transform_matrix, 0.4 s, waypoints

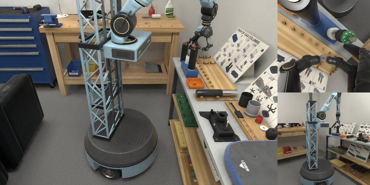R 524 342 917, -2 2 -100, -78 62 3, 16, tips 0 -22 158, 30 113 166, 0 18 160, -30 113 166. Base. Camera 493 -1124 1450, -24 80 -55, 96 29 1
matrix: -0.621 -0.783 -0.019 0.524 -0.784 0.621 0.025 0.342 -0.008 0.030 -1.000 0.917; gripper: 0.016; thumb: 0.000 -0.022 0.158; index: 0.030 0.113 0.166; middle: 0.000 0.018 0.160; ring: -0.030 0.113 0.166
base: 0.000 0.000 0.000

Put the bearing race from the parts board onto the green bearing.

matrix: -0.363 -0.931 -0.036 0.470 -0.932 0.363 0.011 0.328 0.003 0.037 -0.999 0.991; gripper: 0.012; thumb: 0.000 -0.020 0.157; index: 0.030 0.114 0.165; middle: 0.000 0.015 0.159; ring: -0.030 0.113 0.167
